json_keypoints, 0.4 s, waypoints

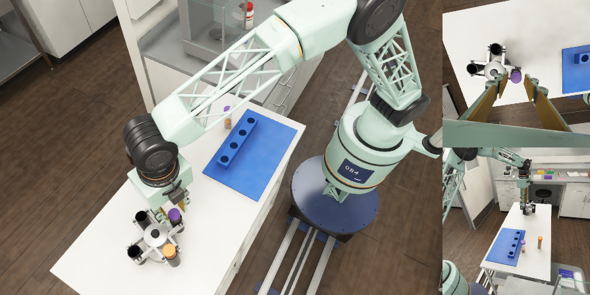R 776 -454 171, 0 0 -100, -96 30 0, 48. Base. Camera 992 -169 982, -48 -28 -83, -51 86 0
{"arm": {"points": [776.5, -453.4, 290.9, 809.1, -463.8, 170.9, 743.9, -443.6, 170.9]}, "base": [0.0, 0.0, 0.000]}

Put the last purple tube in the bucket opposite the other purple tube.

{"arm": {"points": [746.0, -460.5, 320.9, 784.8, -472.7, 200.7, 706.4, -448.0, 201.0]}, "base": [-0.2, 0.0, 0.000]}
